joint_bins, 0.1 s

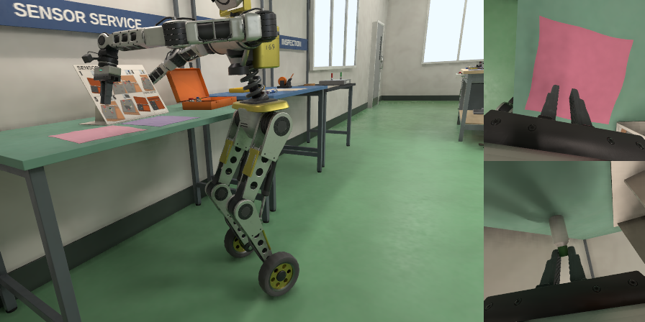R joints 64 75 -113 34 27 54 -110, 461 -678 885, 88 17 -45, -19 98 0, 14. L joints 86 -12 -87 42 -109 87 77, 567 -60 939, 22 10 -97, 37 -93 -1, 20. Torso joints 408. Base. Camera 668 1178 1011, -45 -85 -28, -88 48 -5

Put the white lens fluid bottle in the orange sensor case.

131 130 128 131 125 127 129 0 128 128 128 128 128 128 128 46 128 128 128 128
